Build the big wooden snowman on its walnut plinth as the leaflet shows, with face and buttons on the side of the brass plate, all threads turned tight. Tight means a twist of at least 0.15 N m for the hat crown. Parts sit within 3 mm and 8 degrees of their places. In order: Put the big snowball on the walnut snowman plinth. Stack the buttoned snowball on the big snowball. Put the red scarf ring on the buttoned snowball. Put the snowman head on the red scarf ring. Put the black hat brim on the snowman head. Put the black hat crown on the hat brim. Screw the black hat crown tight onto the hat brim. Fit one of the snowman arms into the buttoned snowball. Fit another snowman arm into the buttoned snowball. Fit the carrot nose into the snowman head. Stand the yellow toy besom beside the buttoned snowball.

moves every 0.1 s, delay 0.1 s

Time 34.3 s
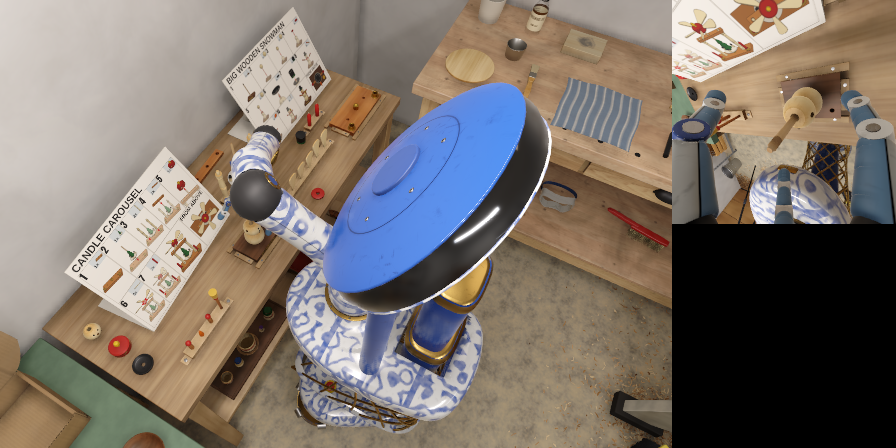C559 R439783426473591469589536528142t500420647i570540647m430540647e463684375

hold
Rt500505500i498499500m502499500
R504498500501498500500t500513500i493496500m507496500
R509496500503494501500t500512500i490494500m510494500
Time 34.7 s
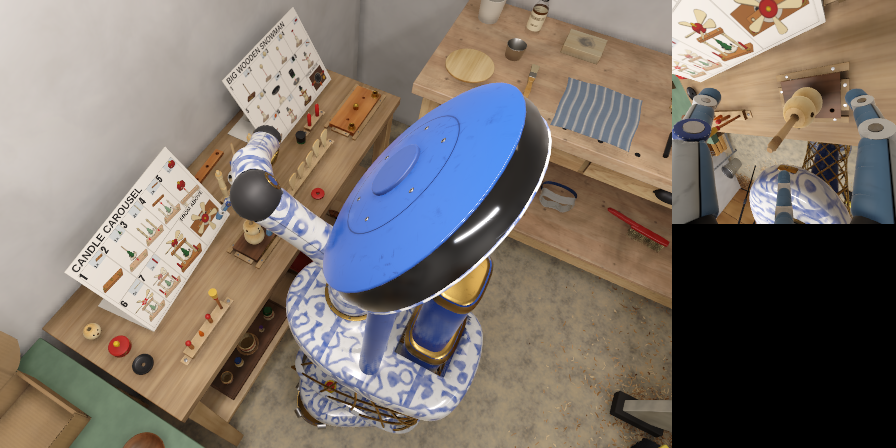C559 R439783426473591469589536528142t500418647i570541647m430541647e463684375

R521491499506486503500t500510500i491495500m510494500
R533486498509478504500t500507500i491495500m509494500
R541483499511473504500t500505500i491495500m509495500
R543482501512471503500t500505500i491495500m510495500e544478493
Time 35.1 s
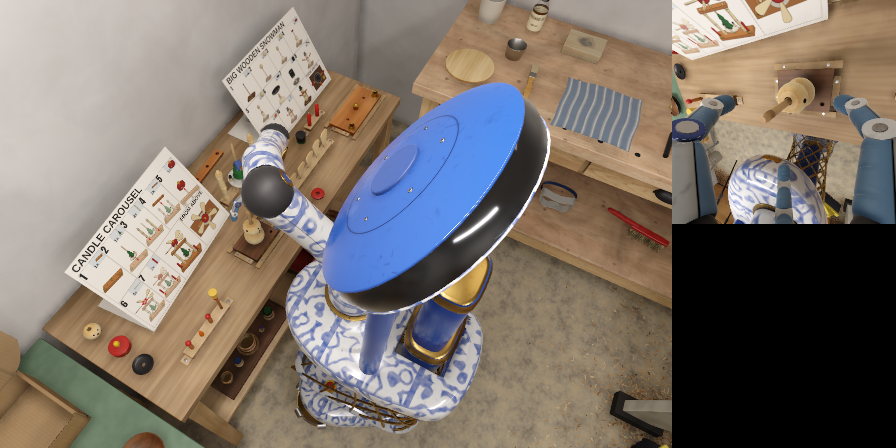C559 R448779425475593472580536548118t500433647i558534647m442533647e472678374

R542486507512469503500t500505500i491495500m510495500e540483499
R540491516511468503500t500507500i491494500m510494500e534488507
R538495526511468502500t500508500i491494500m510494500
R536498533511468501500t500508500i490494499m510494497
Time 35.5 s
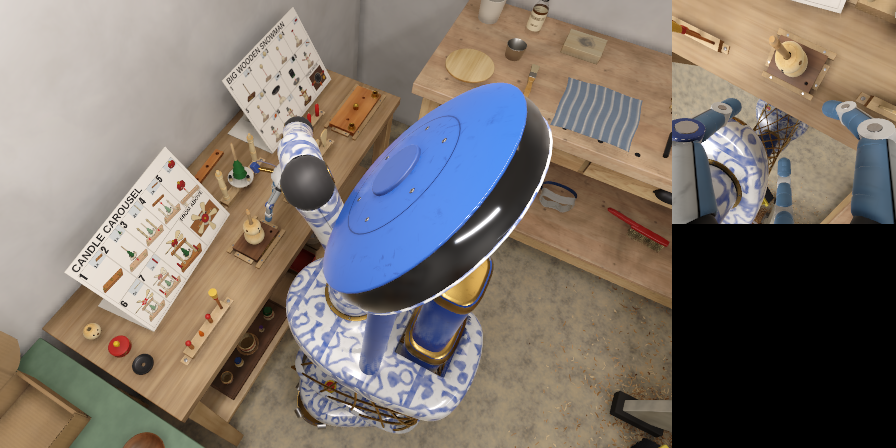C559 R468773431480596479542528587093t500441647i546526647m456526647e493670377

R532503535511467500500t500508499i490494494m510494492
R527510534510467500500t500508500i489494490m510494489
R518521533509467500500t500509499i495497494m504498494
R511532532509467499500t500511494i496498494m503498495
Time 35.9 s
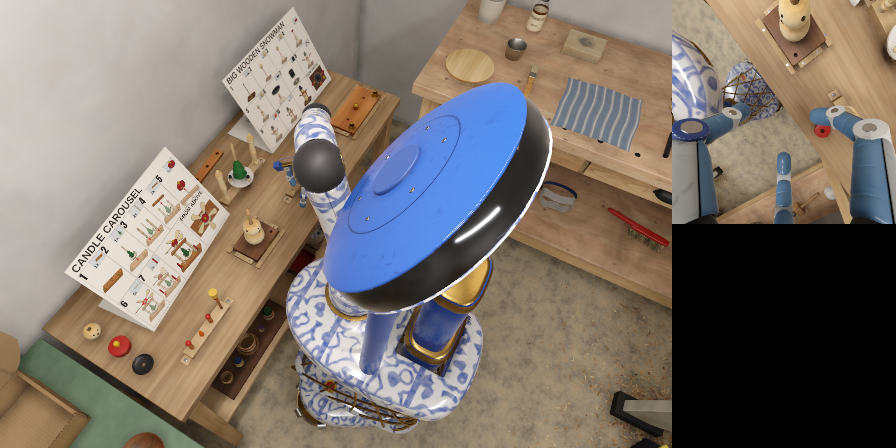C559 R480776445487598485495514599065t500452647i532518640m469518638e488672387

R506539530509467499500t500512489i497499495m502499497
R503541529509467499500t500510492i499500499m501499499
R503541528508467498500t500505500i494497497m506497497e480521533
R503541528508467498500t500499500i499500499m500500499e484522532
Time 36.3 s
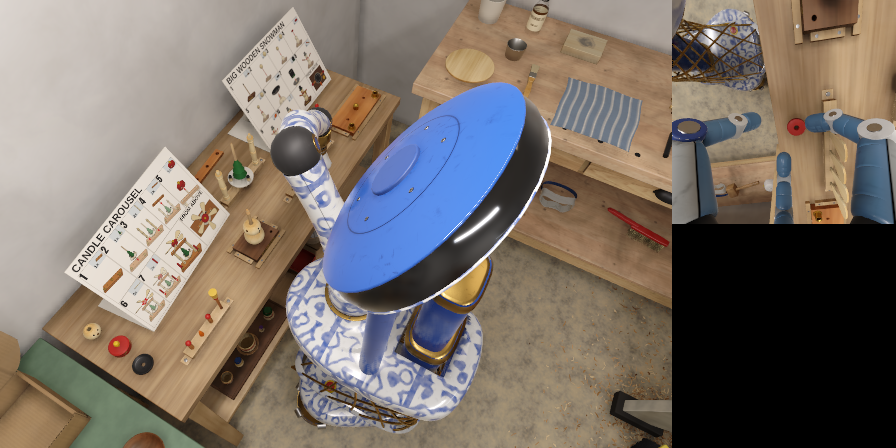C559 R483793458494599492448504585052t500466637i530517636m471517635e478681402

R502539527507468498500t500501497i501500500m499500500
R502535525506471498500t500502497i497498498m502499499
R502525517505481498500t500500498i501500499m499501500
R501513509503490499500t500500499i501501500
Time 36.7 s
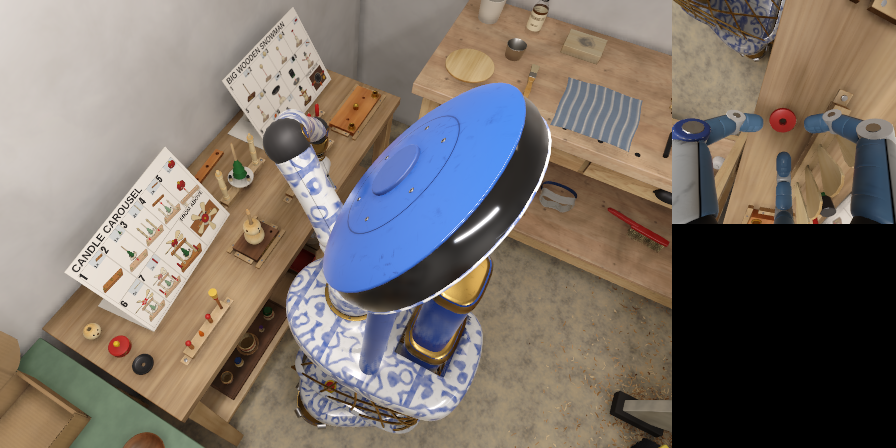C559 R484807468499600497418501557049t500467636i528516634m472516634e475688412

R500505503502495500500t500500499
R500503502501497500500t500500499
R500502502
hold
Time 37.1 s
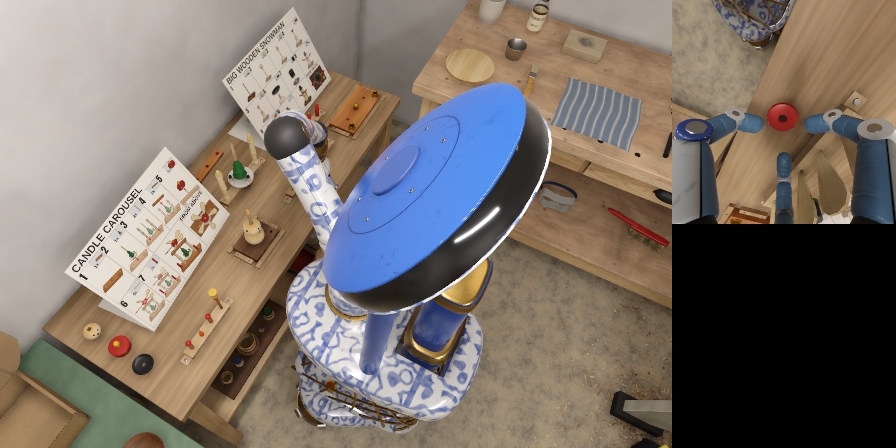C559 R484811471500600500412500548050t500467634i528517634m472517634e475690416

hold
hold
hold
R500502499
R501505499
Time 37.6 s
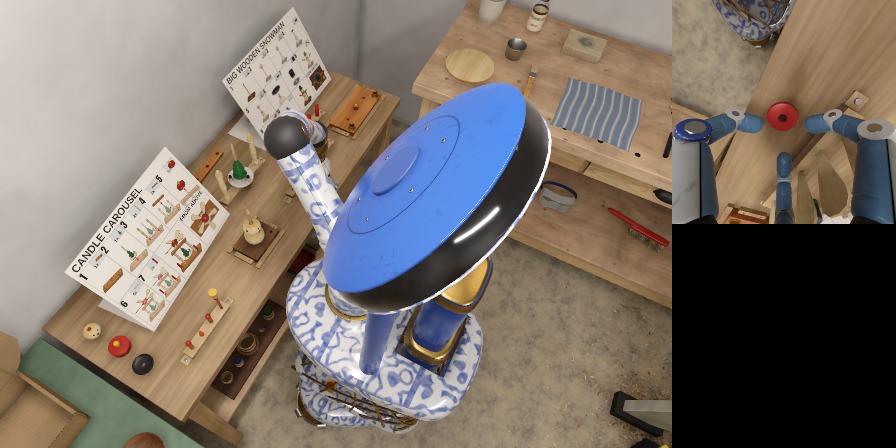C559 R484812471500600500412500548050t500467634i528517634m472517634e475690416

R501512499
R501517500
R501517500
R500514500
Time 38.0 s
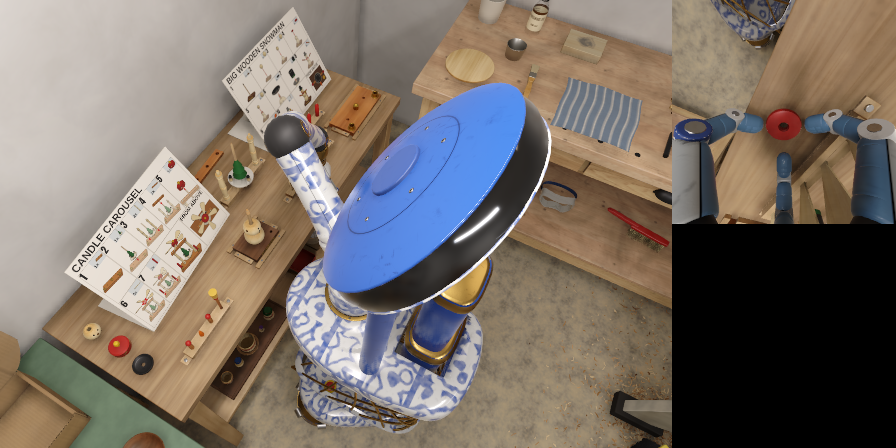C559 R484817471500600500412500548050t500467634i528517634m472517634e474692418

R500509499
R500504500
hold
R500500500
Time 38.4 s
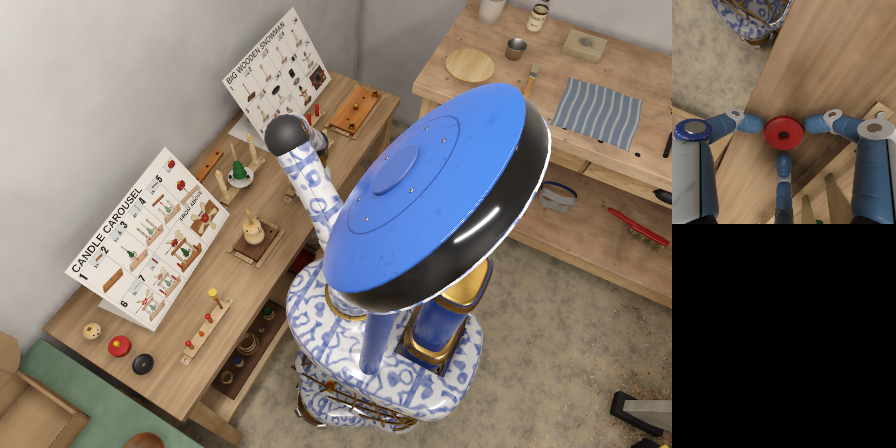C559 R484821471500600500412500548050t500467634i528517634m472517634e474694421

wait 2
Rt500503498i498499498m502498499
Rt500509498i493496498m507496499
Rt500511499i490494499m510494499
Ri490494500m510494500
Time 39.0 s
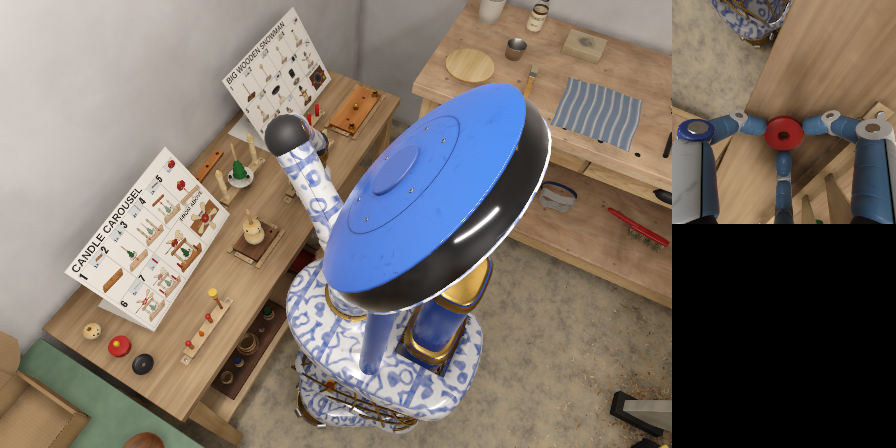C559 R484821471500600500412500548040t500473632i525515633m475514633e474694421

Rt500503499i499499499m501499499
Rt500507496i494496495m506497495
Rt500511494i489493492m511494492
Rt500512494i486491491m514492491
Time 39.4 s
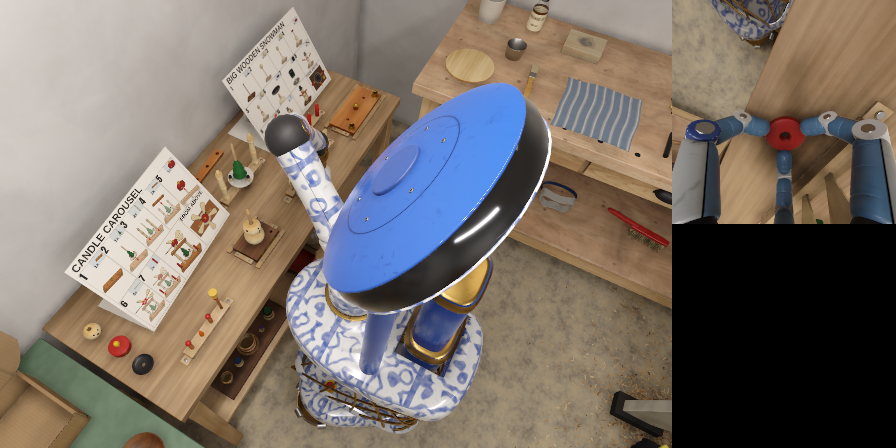C559 R484821471500600500412500548038t500474633i524514633m477514633e474694421

hold
Rm513491492
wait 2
R500499500
R500497500
R500492499
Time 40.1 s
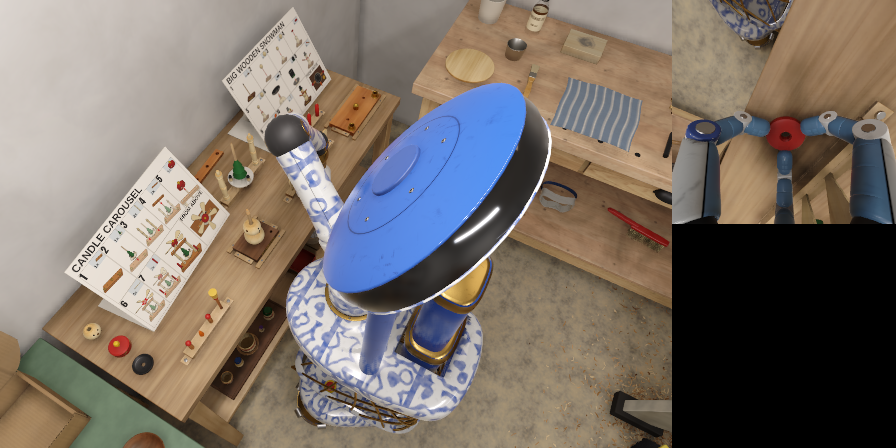C559 R484820471500600500412500548038t500474634i524514633m477514633e474694421

R499485496500499500500
R496478484500496500500
R493474471500494500500e503476467
R489472459500492500500
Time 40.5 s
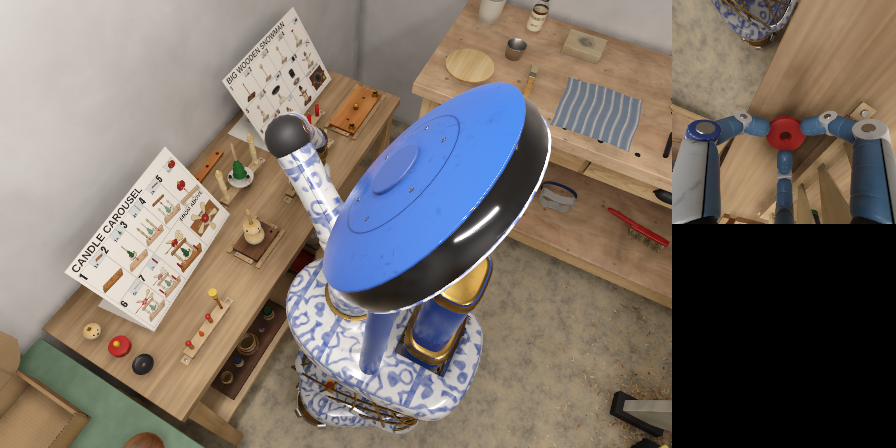C559 R484814468500600500411500546038t500474634i524514633m477514633e475690416

R485471452500490499500
R479468452499488499500
R473465456499488500500
R468462461499489500500
